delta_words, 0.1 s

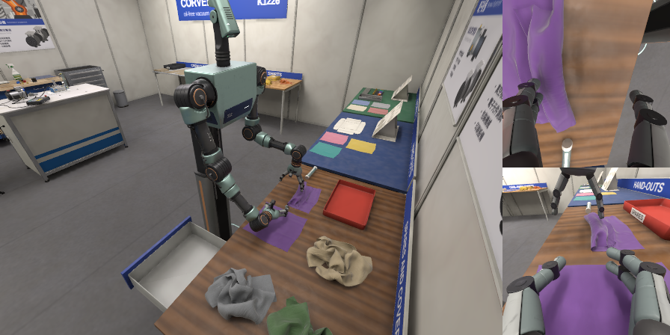R 144 866 929, 51 31 80, 84 0 -54, 60, tips 0 -39 146, 12 37 146, -12 37 146. L 238 853 1116, -9 99 6, -84 -11 53, 126, tips 0 75 145, 12 -75 147, -12 -74 147. Base. Camera 1716, -1 55 84, 100 2 0

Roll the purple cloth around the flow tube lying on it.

R right 1 open 1t500500500i500501500m500500500 L left 5 up 1 away 3 tipnear 1 tipright 1t500501500i500500500m500499500 B500500500
